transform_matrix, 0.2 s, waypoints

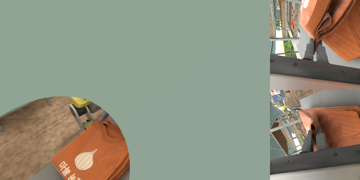R 329 -145 124, 10 -88 -46, -5 45 -89, 9. L 543 -121 125, 10 -89 -45, -5 45 -89, 8. Base. Camera 977 -429 750, -64 53 -56, 67 74 -8
right matrix: -0.994 -0.051 0.097 0.329 -0.109 0.453 -0.885 -0.145 0.002 -0.890 -0.456 0.124; gripper: 0.009
left matrix: -0.994 -0.052 0.101 0.543 -0.114 0.450 -0.886 -0.121 0.000 -0.892 -0.453 0.125; gripper: 0.008
base: 0.000 0.000 0.000

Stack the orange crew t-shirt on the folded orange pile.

right matrix: -0.994 -0.049 0.097 0.329 -0.109 0.448 -0.887 -0.144 0.000 -0.893 -0.451 0.123; gripper: 0.007
left matrix: -0.994 -0.047 0.103 0.543 -0.113 0.449 -0.887 -0.120 -0.004 -0.893 -0.451 0.125; gripper: 0.007
